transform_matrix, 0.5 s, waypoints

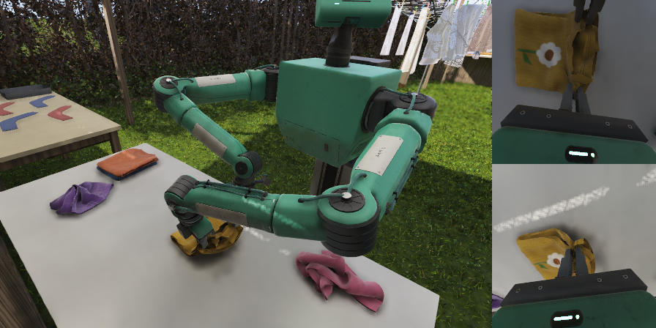R 434 -35 884, 21 -4 -98, -6 100 -5, 8. L 564 -22 886, -21 -5 -98, -6 100 -4, 7. Base. Camera 825 465 1461, -57 -66 -49, -76 64 3
right matrix: -0.976 -0.057 0.212 0.434 -0.067 0.997 -0.041 -0.035 -0.209 -0.054 -0.976 0.884; gripper: 0.008
left matrix: -0.975 -0.057 -0.215 0.564 -0.047 0.998 -0.053 -0.022 0.217 -0.042 -0.975 0.886; gripper: 0.007
base: 0.000 0.000 0.000

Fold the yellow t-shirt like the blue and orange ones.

right matrix: -0.976 -0.057 0.212 0.437 -0.060 0.998 -0.008 -0.080 -0.211 -0.020 -0.977 0.950; gripper: 0.007
left matrix: -0.975 -0.065 -0.212 0.568 -0.057 0.997 -0.043 -0.068 0.214 -0.029 -0.976 0.954
